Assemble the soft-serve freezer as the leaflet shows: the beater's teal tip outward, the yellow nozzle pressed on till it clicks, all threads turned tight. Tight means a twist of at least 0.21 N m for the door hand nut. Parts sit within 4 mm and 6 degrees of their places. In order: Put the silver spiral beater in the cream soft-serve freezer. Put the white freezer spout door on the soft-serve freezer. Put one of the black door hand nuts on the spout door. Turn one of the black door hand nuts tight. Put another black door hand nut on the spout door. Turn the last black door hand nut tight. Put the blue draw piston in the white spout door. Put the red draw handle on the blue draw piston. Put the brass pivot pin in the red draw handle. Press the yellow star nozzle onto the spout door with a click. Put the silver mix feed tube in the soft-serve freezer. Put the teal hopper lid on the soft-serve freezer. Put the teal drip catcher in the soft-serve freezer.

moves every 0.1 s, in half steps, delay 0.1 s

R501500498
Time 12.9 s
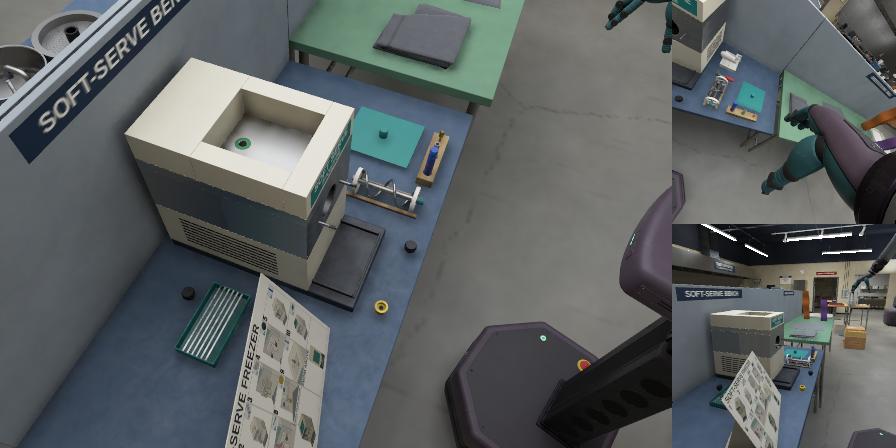C556 R666654474500600500422500563096t515488623i521606624m504606625r487607622l472604602e680561382

hold
Ri501500500r500489501l500498501
Ri502500500m501500500r500458494l502476507
Rm502500500r502436467l506446496
Rm502500500r503449447l507439468
Ri501500500r502476456l504462454
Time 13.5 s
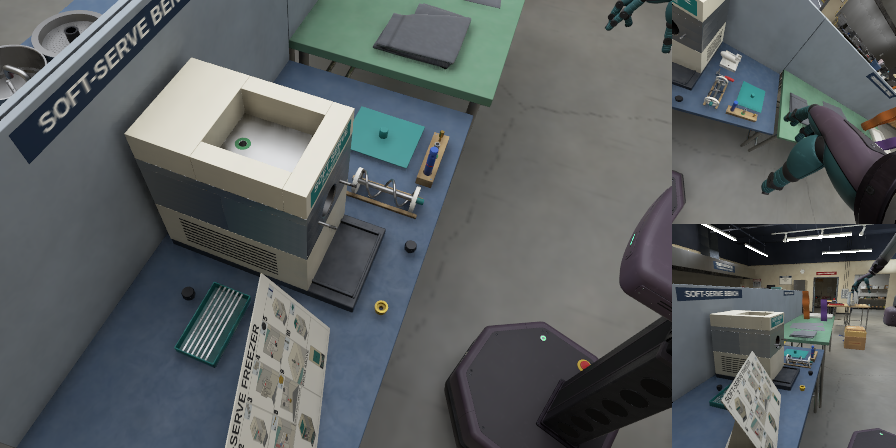C556 R666654474500600500422500563096t515488623i523605624m505606625r488563614l474578609e680561382

Rl502488463
Rl500500483
Rt500501500i500499500m500499500r500501495l501500494
R481522497497502496500t500512501i500485501m500488500
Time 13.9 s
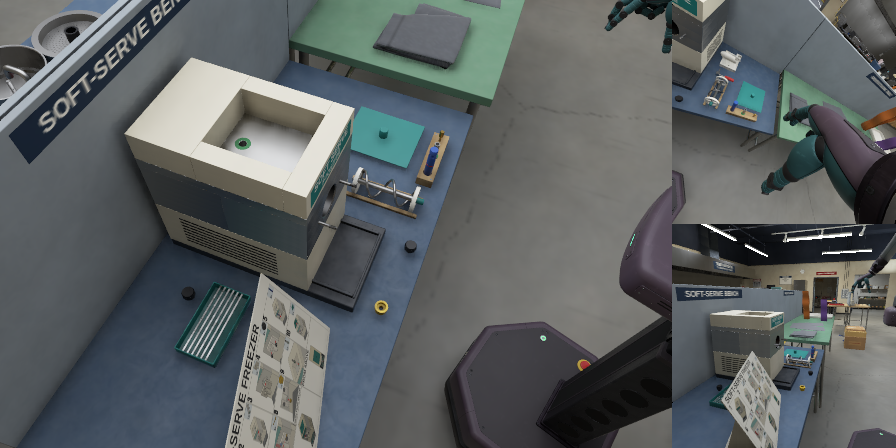C556 R666654474500600500422500563096t515488623i524605624m506606625r490539570l479539562e680561382

R450558493496502491500i500485501
R419592488494504486500t500514501i500487500m500488500
R404610485494504481500t500507500i500496500m500490500
R400614485492506480500t500506500i500496500m500495500
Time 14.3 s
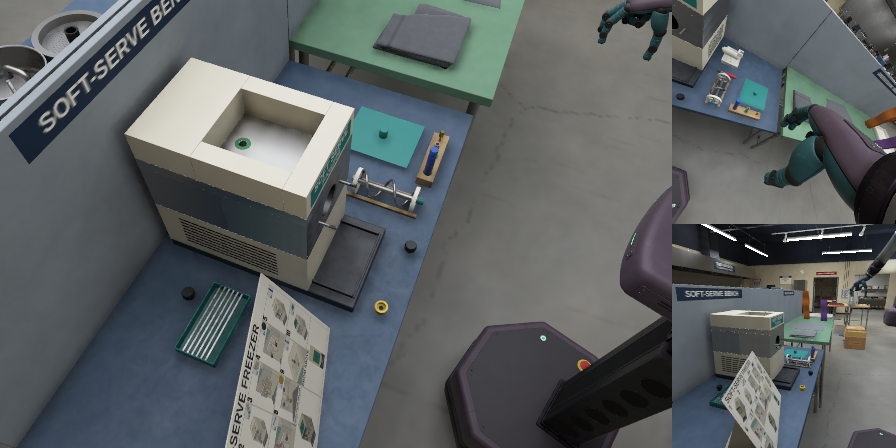C556 R660662473504600498423505564077t515500624i524590625m506594625r490540566l479539559e680562385

R401614483492506480500t500504500m500495500
R401614483494506481500t500510500i500494500m500497500r500500499
R401614483494504481500t500502500i500499500m500499500r501500500
R400616485496504482500i500501500m500499500r501500500
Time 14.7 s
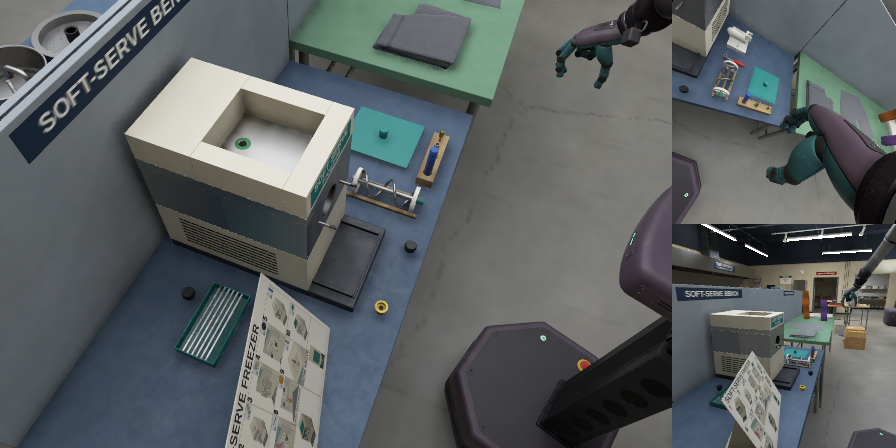C556 R644681470515598492427517566064t515508624i524586625m506587625r490540566l479539559e675565397

R400616485497506483500r500500501
R403616484503506486500t500498500r499500500
R407618484512508490500
R412618484522508496500
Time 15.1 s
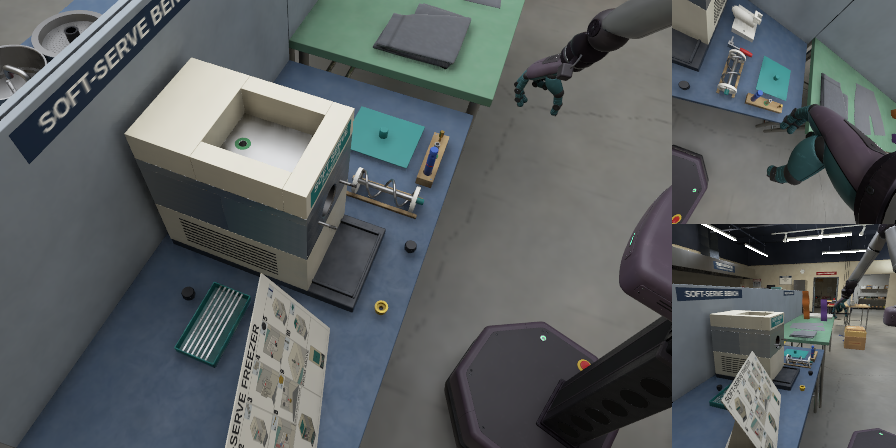C556 R627701468525596489431526568064t515508624i524586625m506586625r490540566l479539559e657572410

R416620484533510501500
R420620486540508509500
R424618486544504515500
R430614487540498523500
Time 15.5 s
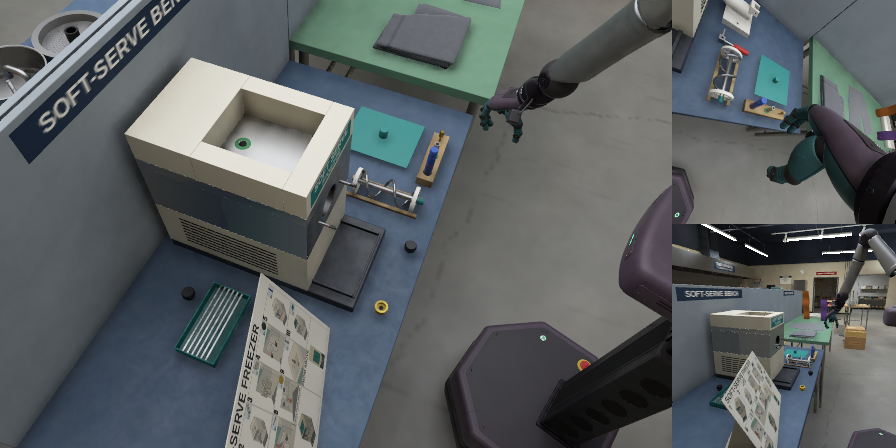C556 R612721466525597502435515574064t515507624i524587625m506586625r490540566l479539559e635585414

R437610486533490528500
R444604487526480533500
R448600487517470538500
R451594486511462541500
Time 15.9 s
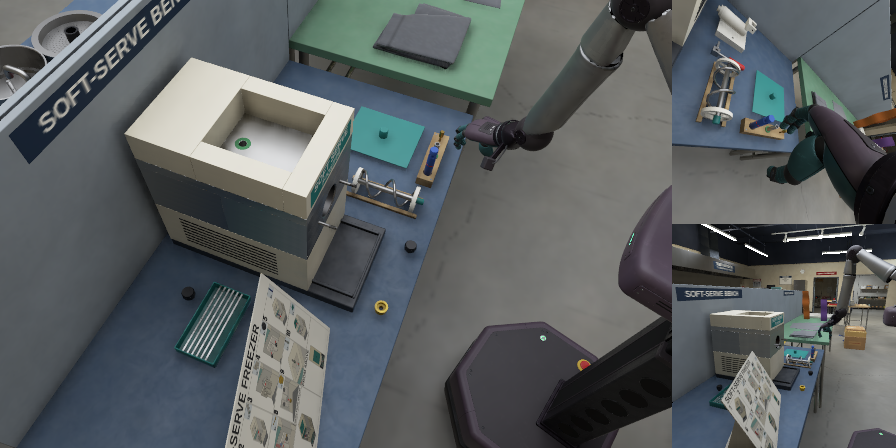C556 R600740465512597522431492572064t515507624i524587625m506586625r490540566l479539559e624604425

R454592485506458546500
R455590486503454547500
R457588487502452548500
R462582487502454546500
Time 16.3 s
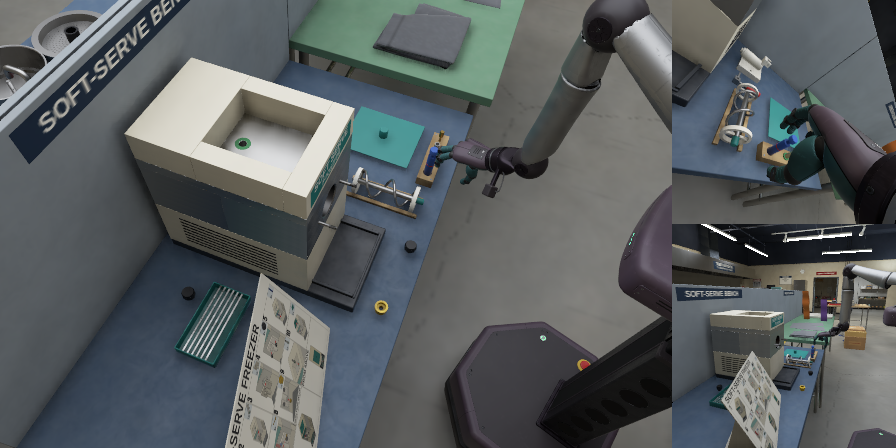C556 R591756463483595527421471554064t515507624i524587625m506586625r490540566l479539559e629627440

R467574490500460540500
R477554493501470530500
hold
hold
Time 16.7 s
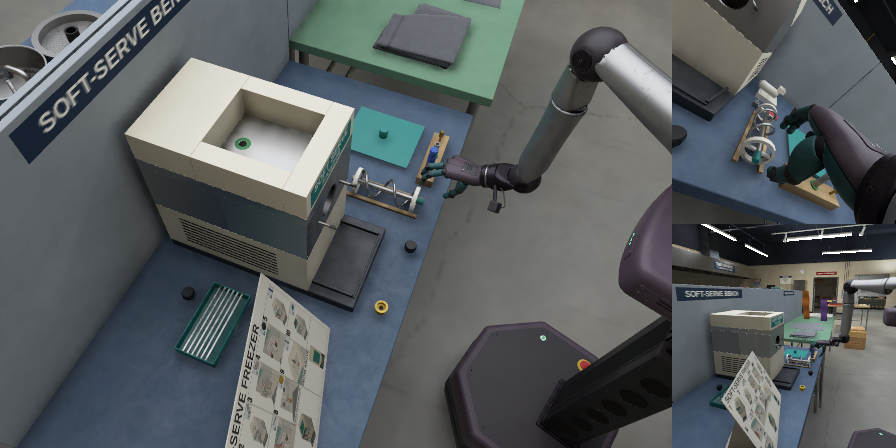C556 R583768460457588519419453534064t515507624i524587625m506586625r490540566l479539559e635648447

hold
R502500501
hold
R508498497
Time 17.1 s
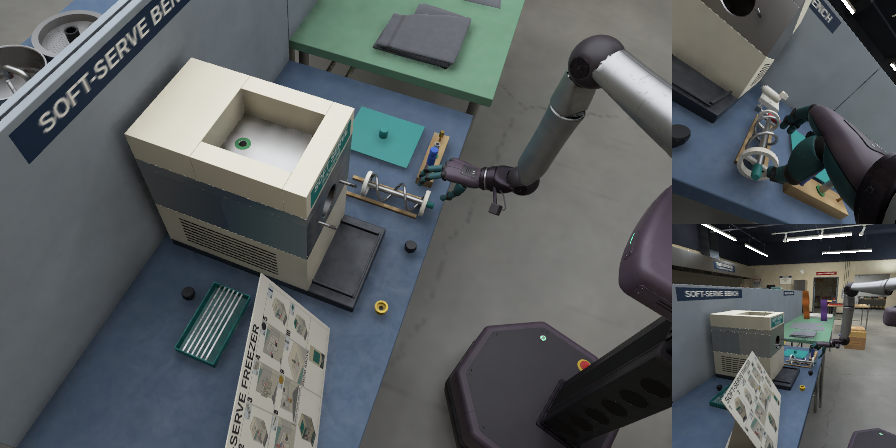C556 R582770460454587518419450532064t515507624i524587625m506586625r490540566l479539559e636651447

R531498487
R552498477
R548498477
hold
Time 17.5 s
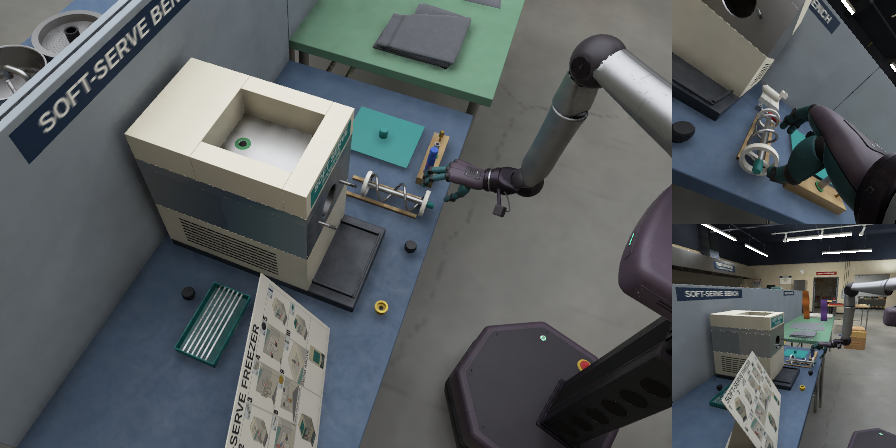C556 R586770459454587519419450532064t515507624i524587625m506586625r490540566l479539559e637651448

hold
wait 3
R503498499
hold
R503498499
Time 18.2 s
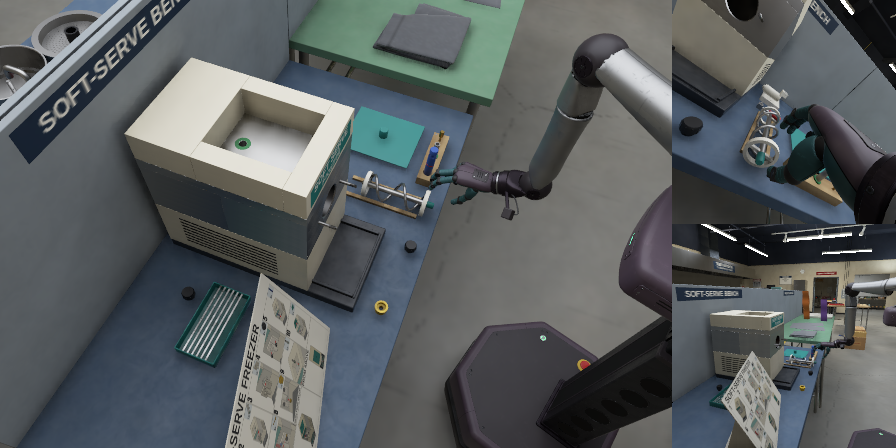C556 R589769457454587519419450532064t515507624i524587625m506586625r490540566l479539559e638651449

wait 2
R489524504
R476546508
R468560511
R468556511
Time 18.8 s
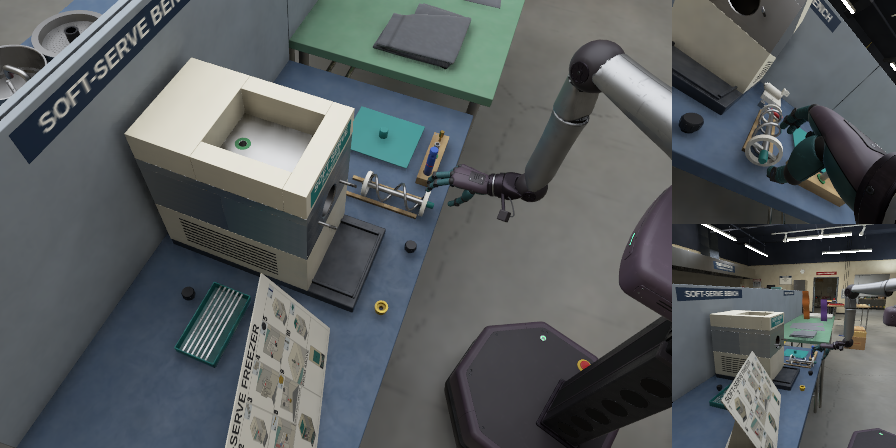C556 R587774458454587518419450532064t515507624i524587625m506586625r490540566l479539559e638655448

R472550511
R478544509t500506500i500494500m500494500
R486530506t500512500i500488500m500488500
R492516503t500512500i500488500m500488500
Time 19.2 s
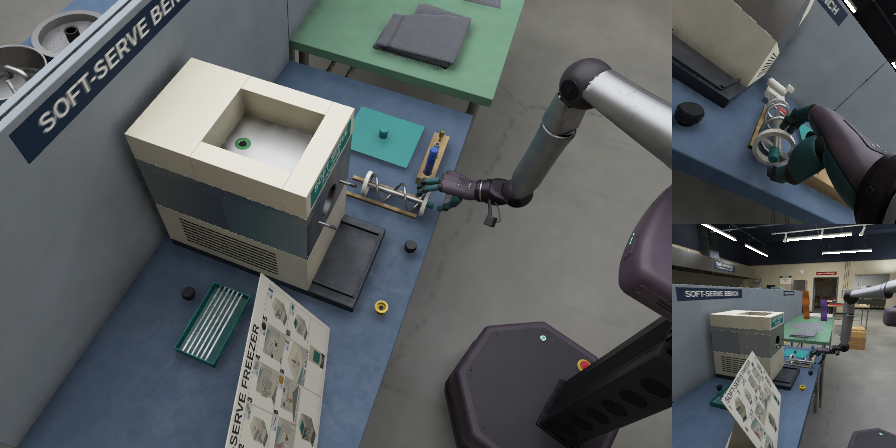C556 R582783460454587518419450532059t515510624i524583625m506583625r490540566l479539559e636664446

Rt500511500i500488500m500488500
Rt500497500i500488500m500488500
Ri500488500m500488500
R501500498t501506499i500498499m500498499
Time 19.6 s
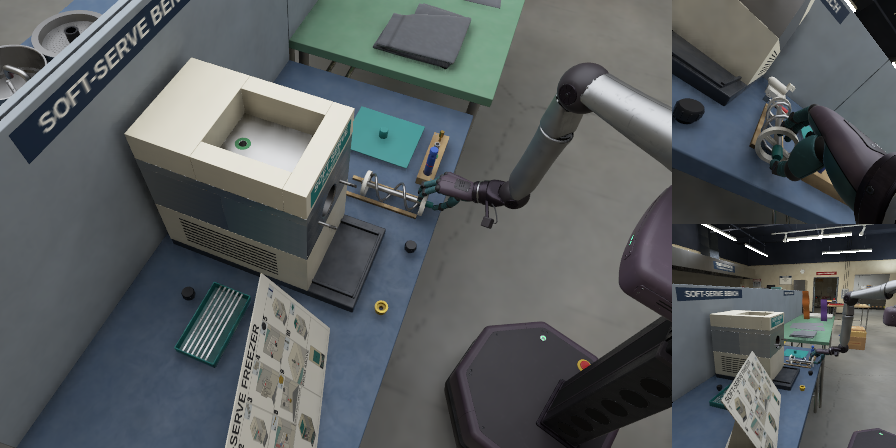C556 R582784460454587519419450532037t515516625i524570626m506567626r490540566l479539559e636666446

Rt502523495i499492497m500495496r500500498l500501498
Rt503537490i498487495m500491494r500500497l501500497
R500498500501500503500t504537488i498482494m500488494l501500497
Rt504537488i497479494m499488496r500500497l501500497
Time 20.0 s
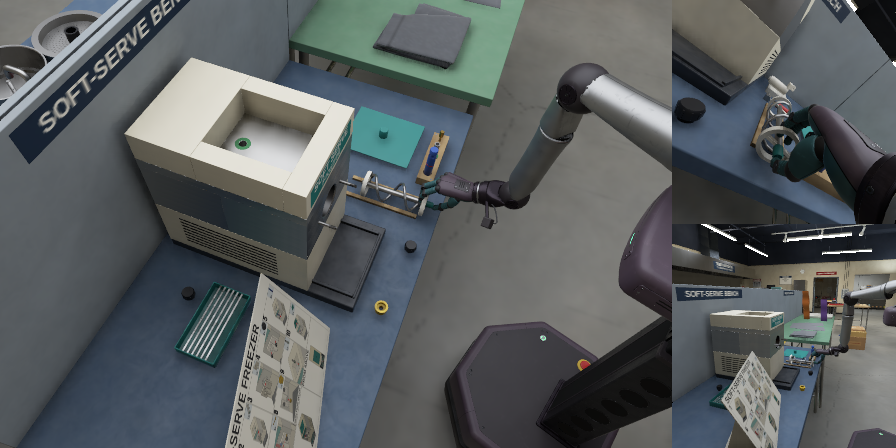C556 R582784460454587518419451532029t514521624i524568625m506561622r490540564l479539557e636666445

Rt504537487r500500497
Rt505537487l500500498
Rt507537486i498485495r500500497l500500498
hold
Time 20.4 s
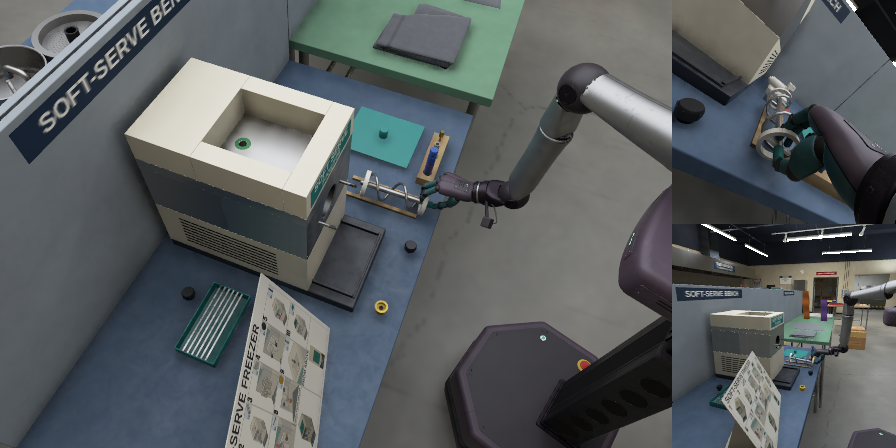C556 R582784460454587518419450532023t512522624i523562624m505558622r490540561l479539554e636666445

Rt508537486r500501497l500501498
hold
hold
Rr500501498l500501499
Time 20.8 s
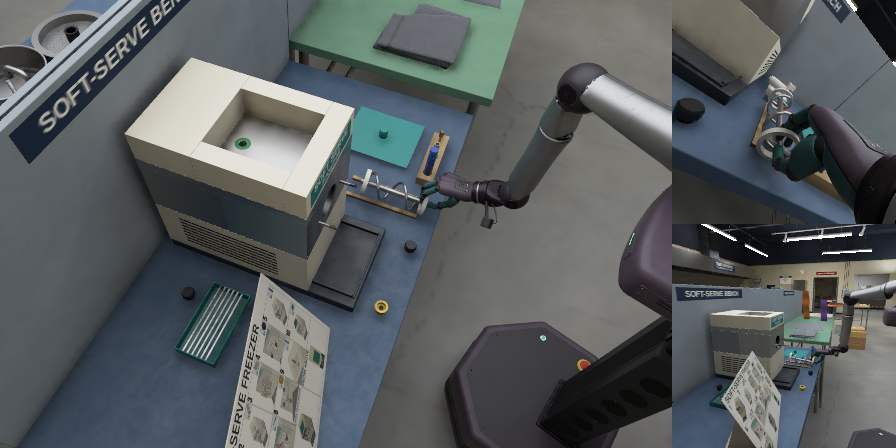C556 R582784460454587518419450532022t513523624i523562624m505558622r490541558l479540552e636666445

hold
hold
R501496498r500502499l500501499
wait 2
R500468500
R501442498
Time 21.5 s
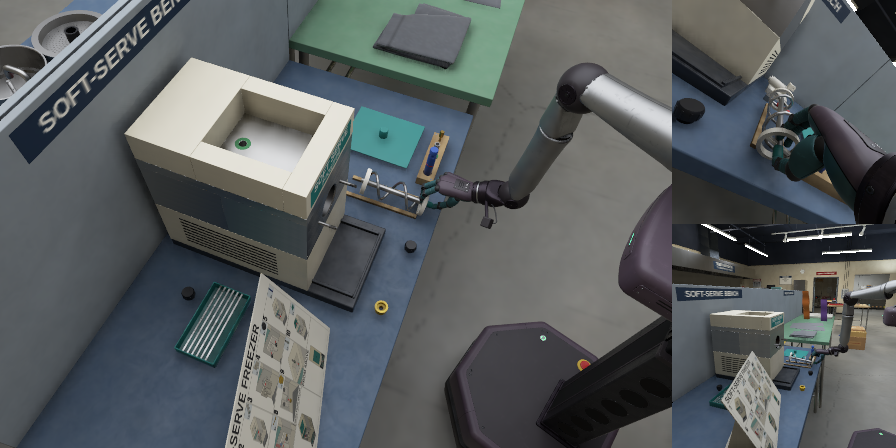C556 R582784460454587518419451532022t513523624i523562623m505558622r490543556l478542551e636666445

R502420487501500503500e504430513
R502414470
R500416437499498502500
R499420405500498500500
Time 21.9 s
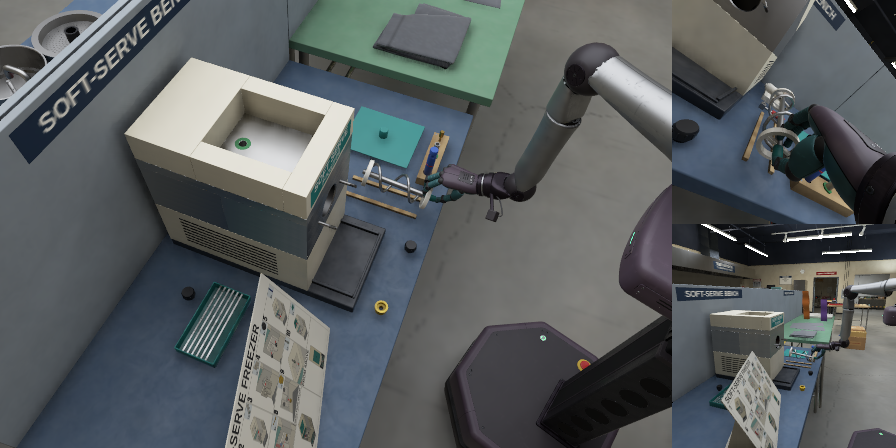C556 R582772457454587518419451532022t514523624i523562623m505557622r490543556l478542551e636655447

R498424380498498499500
R497424369498498499500
R498424367498496499500
R496426366i499487496
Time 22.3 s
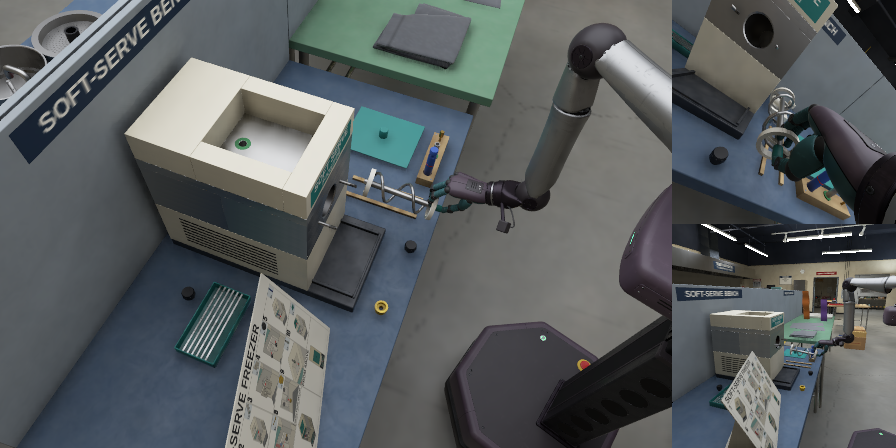C556 R581760438456588517418453532022t514523624i523562623m505557622r490543556l478542551e632644445

R496426366500496500500
R494430369500496500500
R483438379504492506500
R467450396507488513500
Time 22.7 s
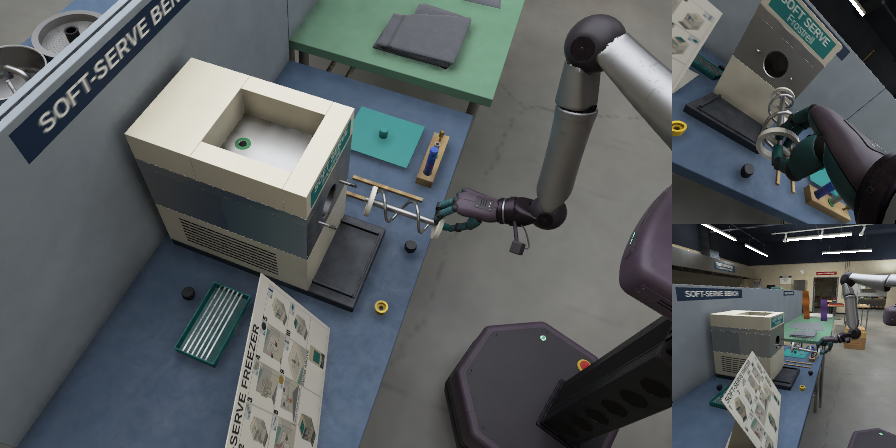C556 R580748416457589515416454530022t514523624i523562624m505557622r490543556l478542551e626636440

R442472424513488522500
R422490450516492530500
R413502467512506533500
R418506476504516531500
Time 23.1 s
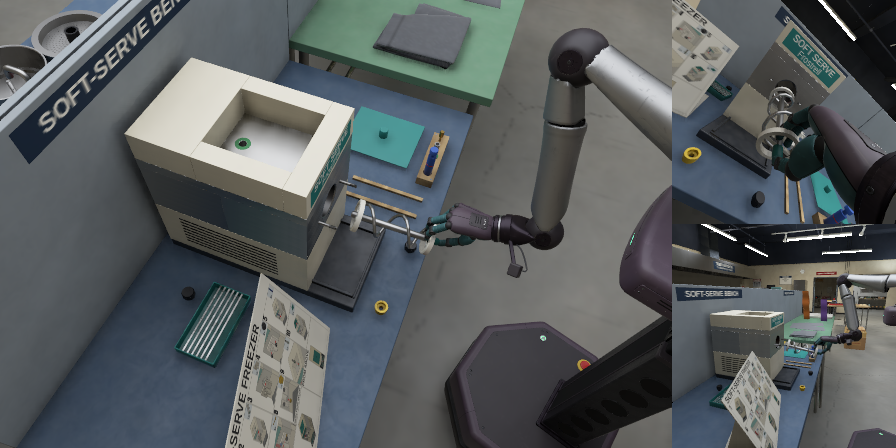C556 R570744404447582519421443522022t514523624i523562624m505558622r490543556l478542551e618639434

R446504484503516521500
R473500491500510513500
R495496497501504507500
hold
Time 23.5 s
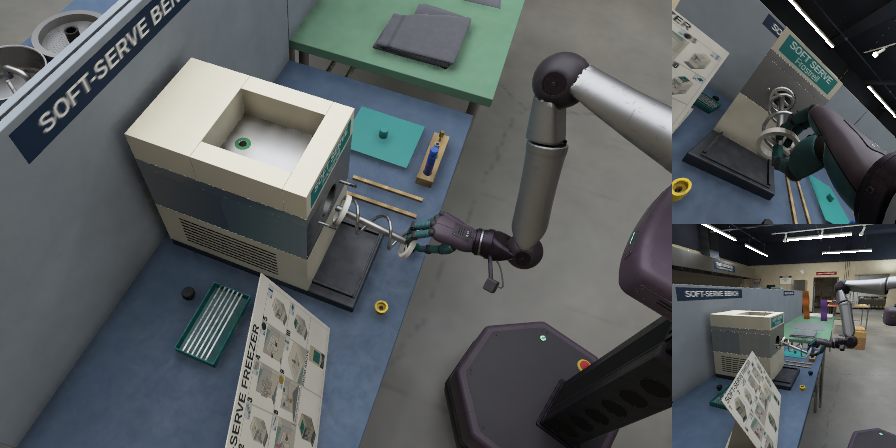C556 R560745401440576524429435528022t514523624i523562624m505558622r490543556l478542551e614649430

hold
hold
R492496503500508509500
R485494503498514513500
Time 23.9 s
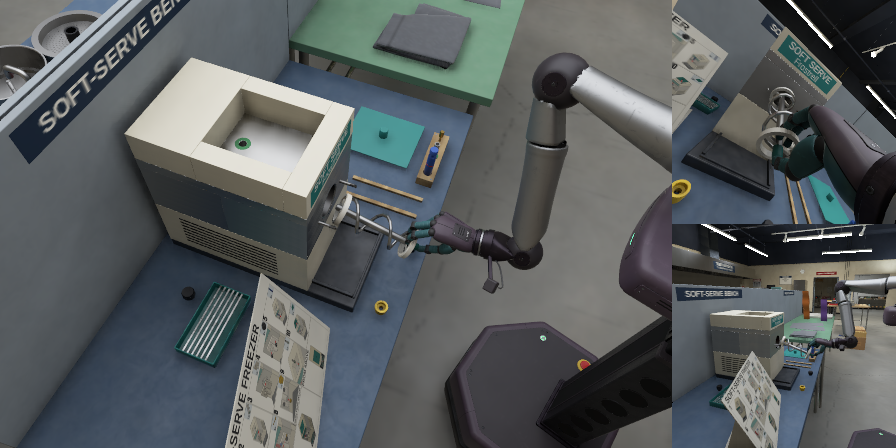C556 R560745402440576524429435528022t514523624i523562624m505558622r490543556l478542551e614649430

R485494503498514513500
hold
R500496500
hold
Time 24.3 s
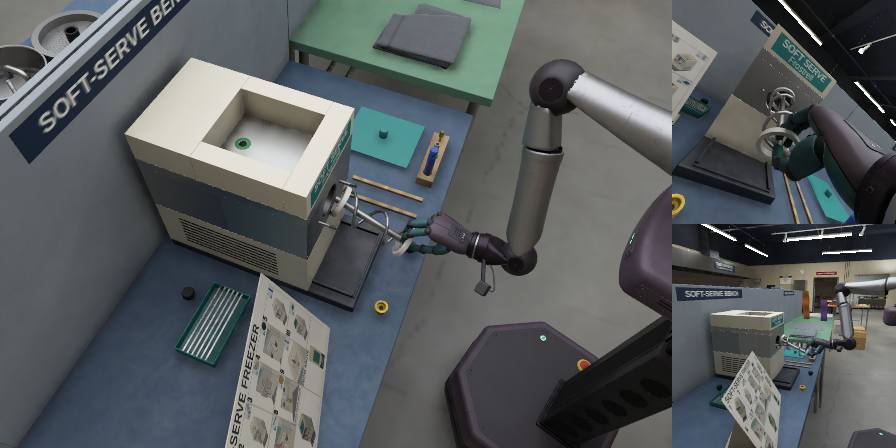C556 R558744402438574527434432533021t514523624i523562624m505557622r490543556l478542551e613652430

hold
hold
hold
hold
R504498502i498488497
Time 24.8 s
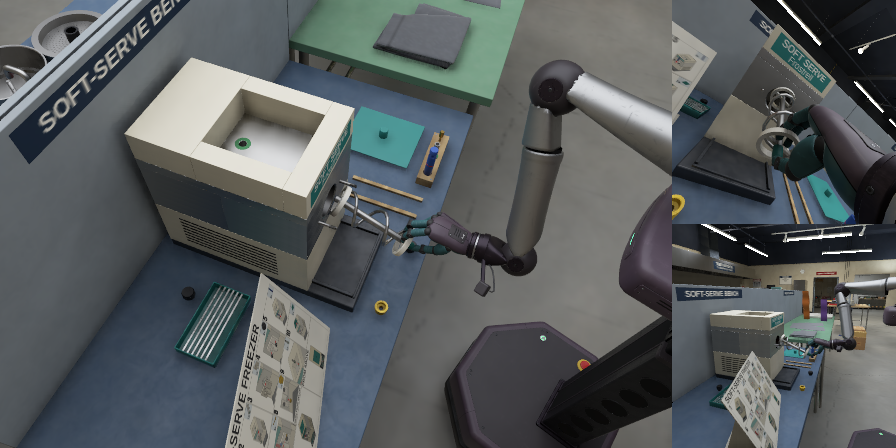C556 R557744402438573527435432534021t514523624i523562624m505557622r490543556l478542551e613652430

hold
hold
R502496501
R496496503i499485495m500493497
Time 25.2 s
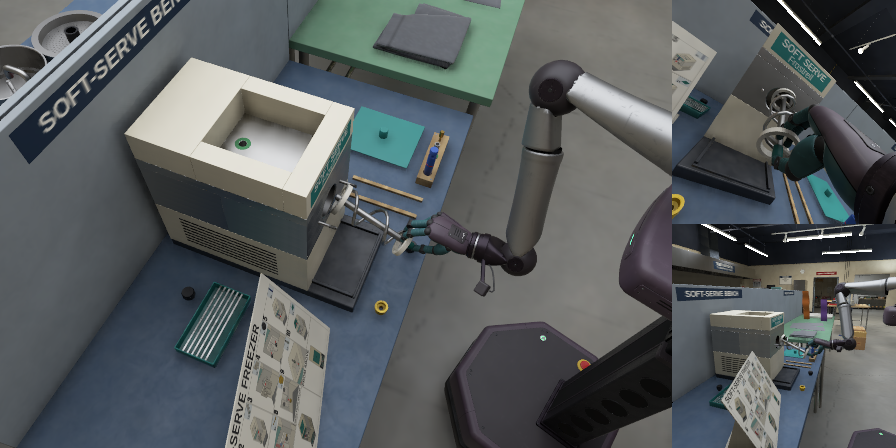C556 R558745402438573527435432534022t514524624i523564624m505557622r490543556l478542551e613653430

R492494503502500501500
R488494505
R491496504t505536485i498487496
R491498504
